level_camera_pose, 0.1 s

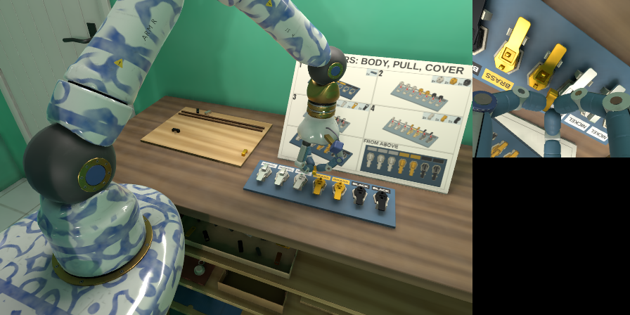R 180 447 592, 1 100 -3, -94 2 34, 8, tips 0 -15 133, 10 7 131, -8 6 132. Base. Camera 496, -1 57 82, 100 2 0
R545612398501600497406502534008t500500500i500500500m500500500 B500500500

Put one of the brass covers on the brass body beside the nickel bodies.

R548612396502600497407503537000t500503499i499499499m501498499
